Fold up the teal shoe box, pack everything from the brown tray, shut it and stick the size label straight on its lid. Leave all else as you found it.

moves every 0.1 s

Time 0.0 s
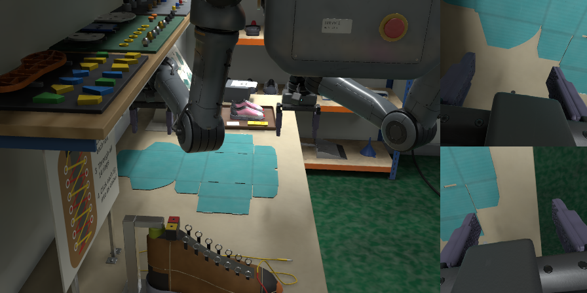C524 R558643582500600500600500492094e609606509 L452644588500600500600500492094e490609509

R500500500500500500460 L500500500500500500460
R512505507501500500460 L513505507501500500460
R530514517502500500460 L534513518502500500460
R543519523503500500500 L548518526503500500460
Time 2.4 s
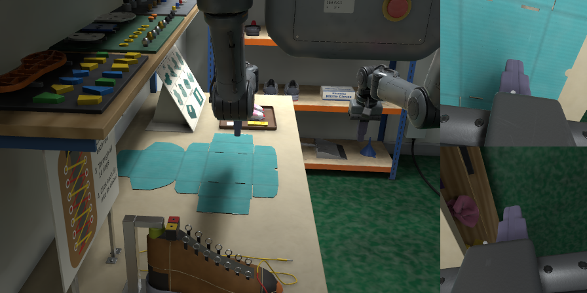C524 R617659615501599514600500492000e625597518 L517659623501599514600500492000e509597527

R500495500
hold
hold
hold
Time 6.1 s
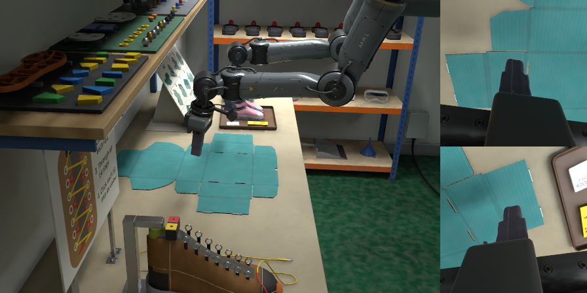C524 R509658677487599503524500597000e606595669 L484658580487599503524500597000e578595557

B512475538
B510480532
B508484525
B506488518
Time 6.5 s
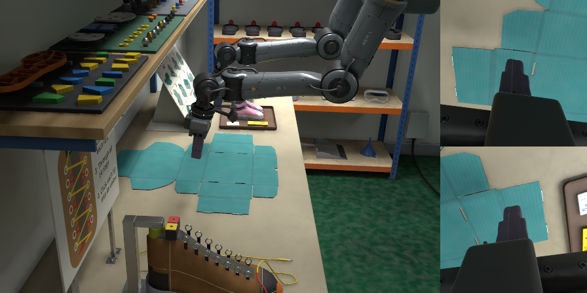C524 R499658674487599502514500599000e596595677 L485658576486599502514500599000e580595562

B503492511
B501497505
hold
hold
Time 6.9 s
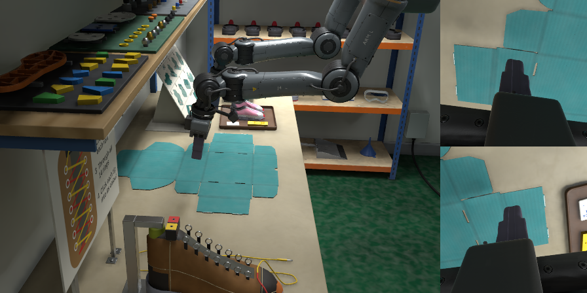C524 R497658674487599502512500599000e594595678 L485658575486599502512500599000e581595563

hold
hold
R493519494500499502500 L497519493500499501500
R486538487500498503500 L493539486500498503500
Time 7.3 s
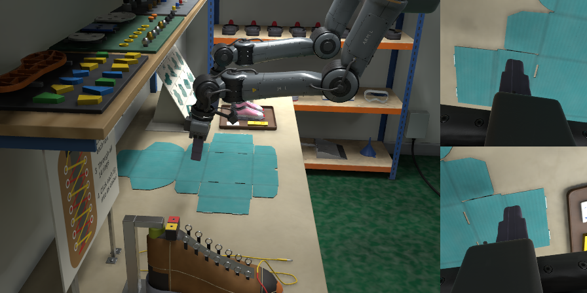C524 R496662673485599501511500599000e593594678 L484662574486599501512500599000e580595563

R485544485501498503500 L493545484501498504500
R485542487501498503500 L493542486501498504500
R490538492500499503500 L495538492
R495531497 L498532497
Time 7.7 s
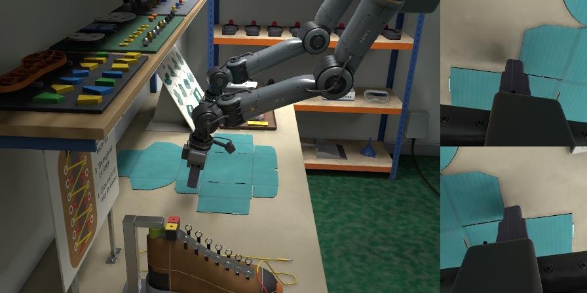C524 R490680667482598502509500600000e582589676 L481680568481598502509500600000e575592565

R499521499 L500521499
R500512499 L500512499
R500505500
hold
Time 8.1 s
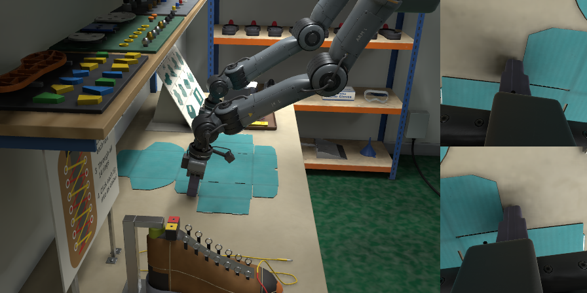C524 R490686667481598502509500600000e578587675 L481686568481598502509500600000e572591564

hold
R500502501 L500502500
R501500500 L501500499
R506499499500500499500 L506500498500500499500
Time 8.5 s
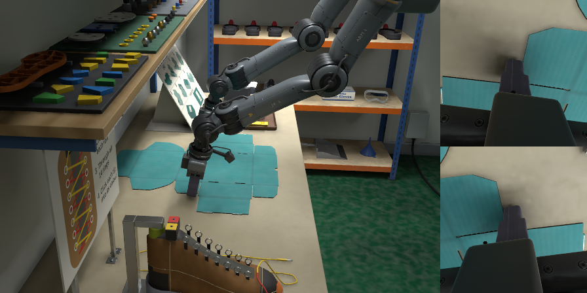C524 R490686667481598502509500600000e579587675 L482686568482598502509500600000e572591564

R513500498500500497500 L513500497499500497500
R519501498500500496500 L519500497499500496500
R522501497500500495500 L522501497500500495500
R525501496499500494500 L525502496500500494500
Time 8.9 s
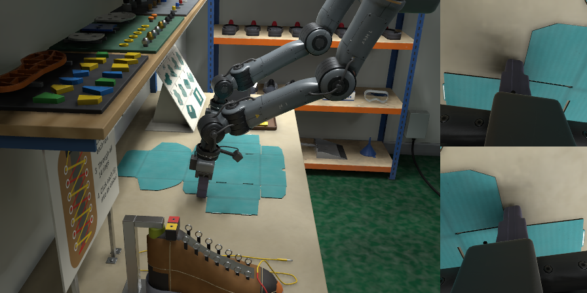C524 R499686666488599501509500600000e585591675 L490686566488599501509500600000e578594564

R525501495499500494500 L525501496499500494500
R524501496500500494500 L525501496499500494500
R523501496500500494500 L523501496500500494500
R519501496499500495500 L519501496500500495500
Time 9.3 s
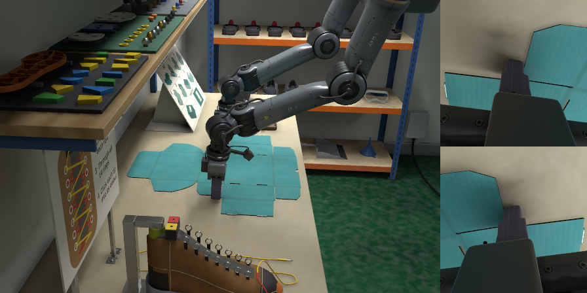C524 R509686664497600501509500600000e592594675 L500686564497600501509500600000e584596563

R514501497499500496500 L513500497500500496500
R501500502 L501500499
R489500505500500499500 L489500501
R488501505 L488501502
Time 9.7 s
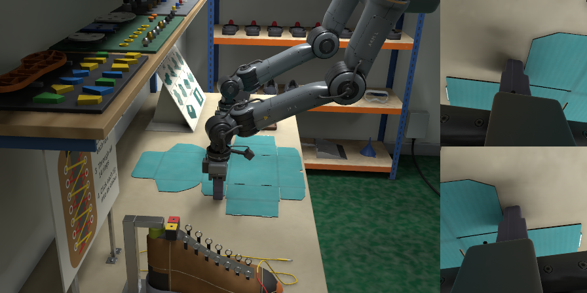C524 R509686665500600500509500600000e591594675 L500686564500600500509500600000e584596562

R494503503 L494503502
L502504500
hold
hold
R501501500 L501502500
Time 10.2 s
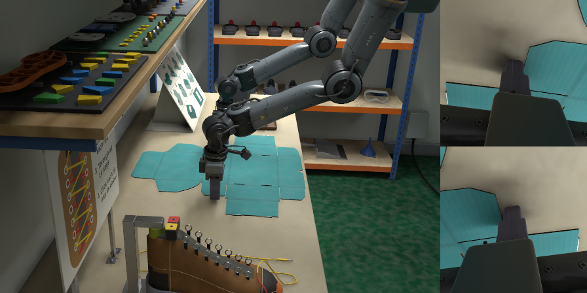C524 R508687665500600500509500600000e589593675 L499686565500600500509500600000e582595562

R500500499 L500501500
R499500494 L500500502
R499500489 L500500505
R499500491 L500501504500500500500
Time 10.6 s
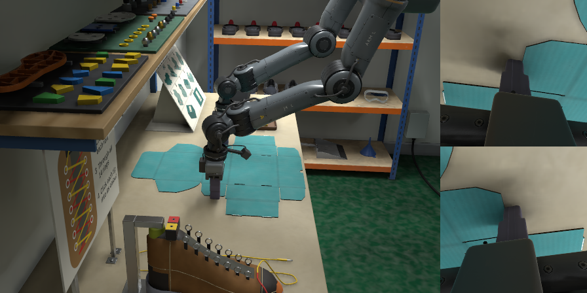C524 R508686663500600500509500600000e588592674 L499686565500600500509500600000e581595563

R500499495 L500500503
R500497495
R499495495
R499493495
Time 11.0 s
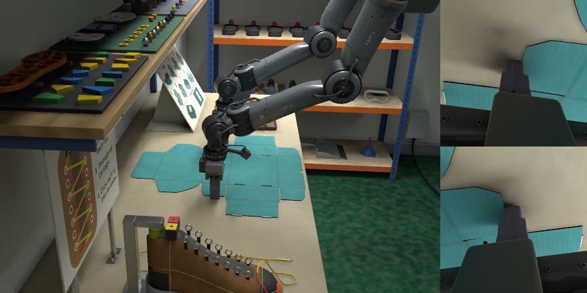C524 R507685663500600501509499600000e589593674 L499686565500600499509501600000e581595562

R499490494
R500484491
R499478487
R498476481
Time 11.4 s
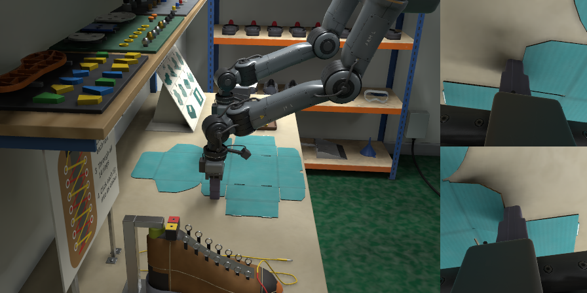C524 R507677660500600501509499600000e592594673 L499686565500600499509501600000e581595562

R498477475
R498483468
R498490463
R498498460
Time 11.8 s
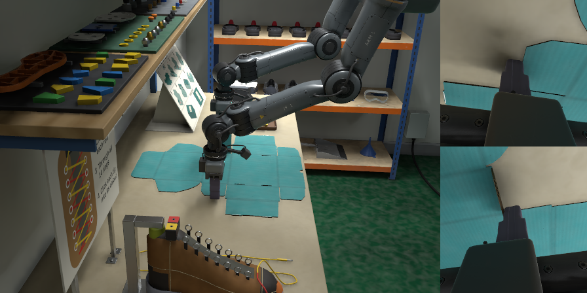C524 R506670646500600500509500600000e592593669 L499686565500600500509500600000e581595563

R497504462
R497514465
R497523470
R498527479
